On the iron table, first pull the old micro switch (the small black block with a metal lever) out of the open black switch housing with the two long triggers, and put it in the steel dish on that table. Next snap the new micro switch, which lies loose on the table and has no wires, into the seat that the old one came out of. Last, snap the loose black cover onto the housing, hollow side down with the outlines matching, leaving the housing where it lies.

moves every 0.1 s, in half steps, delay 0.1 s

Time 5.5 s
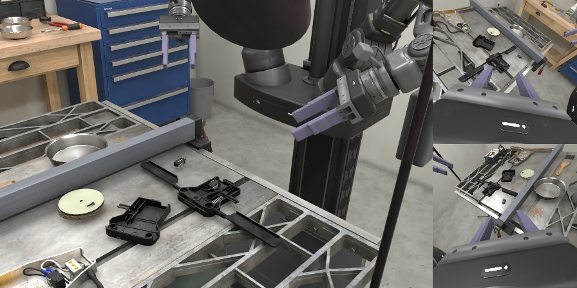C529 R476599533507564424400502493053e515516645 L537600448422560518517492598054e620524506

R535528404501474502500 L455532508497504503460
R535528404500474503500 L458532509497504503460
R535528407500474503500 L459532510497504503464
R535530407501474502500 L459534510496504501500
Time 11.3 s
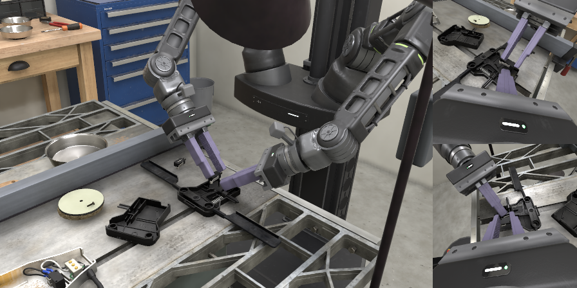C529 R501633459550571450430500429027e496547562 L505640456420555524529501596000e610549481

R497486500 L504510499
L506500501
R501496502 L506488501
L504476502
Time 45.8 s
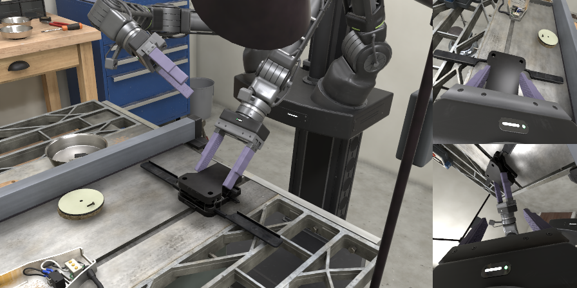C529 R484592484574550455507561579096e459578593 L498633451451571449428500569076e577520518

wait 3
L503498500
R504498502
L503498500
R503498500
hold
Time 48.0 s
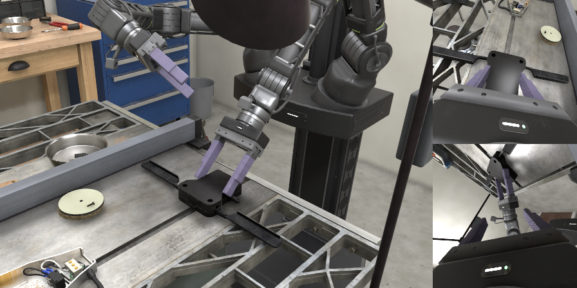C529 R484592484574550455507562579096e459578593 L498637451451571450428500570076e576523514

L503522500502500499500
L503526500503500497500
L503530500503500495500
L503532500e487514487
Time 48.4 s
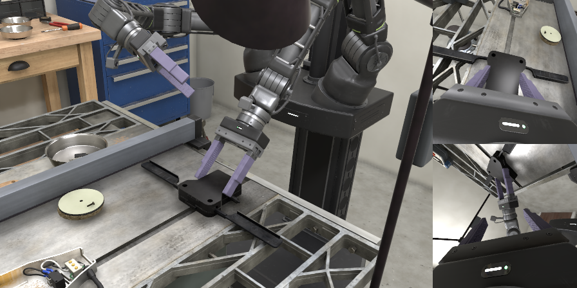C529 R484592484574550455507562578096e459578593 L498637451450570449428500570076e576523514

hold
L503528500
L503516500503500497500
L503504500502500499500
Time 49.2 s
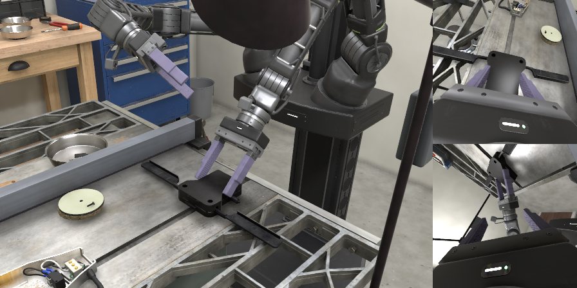C529 R484592484574550455507561579096e459578593 L498637451450570449428500570076e577523514

hold
hold
L503502500
L503504500500500500500
L501502502
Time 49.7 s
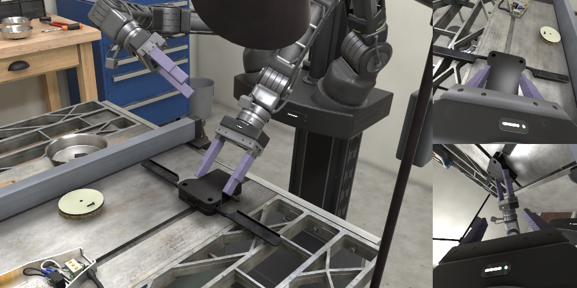C529 R484592484574550455507561579096e459578593 L498637451450570449428500570076e577523513

L501500502
L501498502500500500500
hold
hold
L501498502500500500520
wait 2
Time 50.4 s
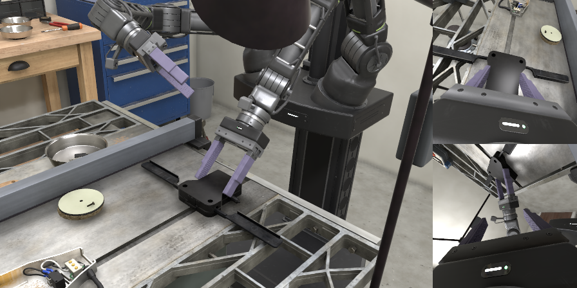C529 R484592484574550455507561579096e459578593 L498637451451571449428500570076e577523513

hold
hold
hold
L503496500
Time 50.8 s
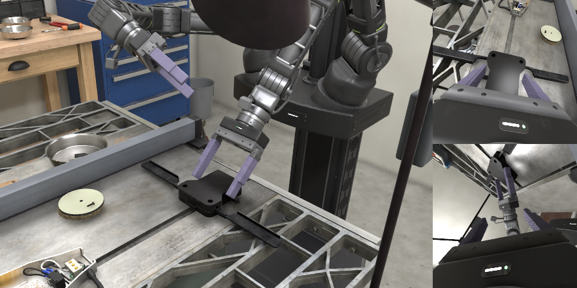C529 R484592484574550455507561579096e459578593 L498637451451571449428500570096e577523513

L504474502
L506450508
L516434516
L523428522
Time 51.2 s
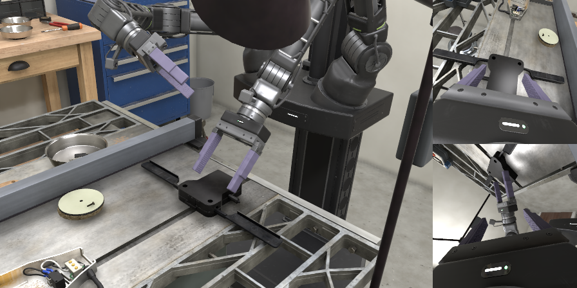C529 R484592484574550455507561579096e459578593 L500628453450570449428500570096e582518520

L522438523
L516456516
L508476506
hold
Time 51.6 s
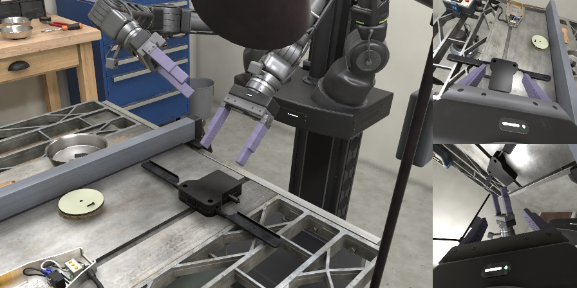C529 R484592484574550455507562579096e459578593 L503618456450570449428499570096e586513530

hold
hold
hold
hold
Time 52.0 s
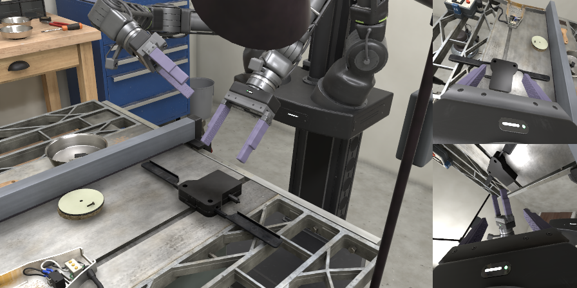C529 R484592484574550455507561579096e459578593 L503618456451571449428500570096e586513531

hold
hold
hold
hold
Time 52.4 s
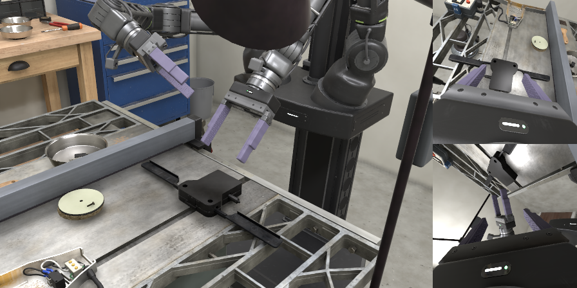C529 R484592484574550455507561579096e459578593 L503618456451571449428500570096e586513531

hold
hold
hold
hold
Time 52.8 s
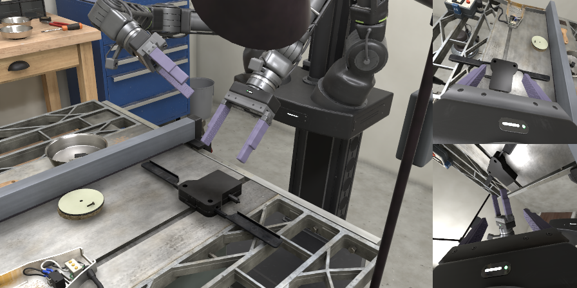C529 R484592484574550455507561579096e459578593 L503618456451571449428500570096e586513531

done
